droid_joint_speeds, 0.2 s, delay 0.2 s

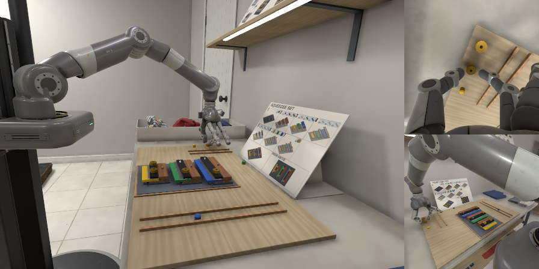R joints -43 58 -28 69 7 70 59, 670 318 47, 0 -1 -100, 43 -90 1, 32, tips 0 -28 176, 30 124 157, 0 26 178, -30 125 157. Torso joints 734. Base. Camera 449 -776 341, 16 96 -23, 99 -16 4

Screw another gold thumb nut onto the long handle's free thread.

[0.00, 0.01, 0.00, 0.01, 0.01, -0.01, 0.00, 0.79, 0.000, 0.000, 0.000, 0.000, 0.000, 0.000, 0.000, 0.000, 0.000, 0.000, 0.000, 0.000, 0.000, 0.000, 0.000, 0.00]
